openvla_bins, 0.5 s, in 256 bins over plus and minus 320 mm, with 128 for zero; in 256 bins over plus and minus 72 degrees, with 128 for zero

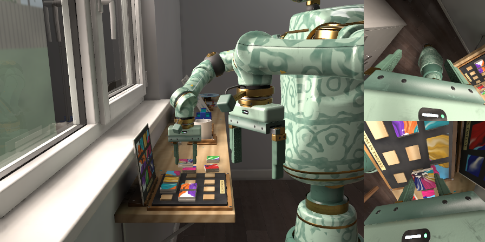R 14 136 1354, 4 98 21, -100 2 6, 49. L 145 84 767, 5 98 20, -50 -15 85, 110. Base. Camera 480, -4 -98 -20

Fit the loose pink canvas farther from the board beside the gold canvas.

133 142 109 127 131 129 92 128 128 128 128 128 128 255 128 128 128
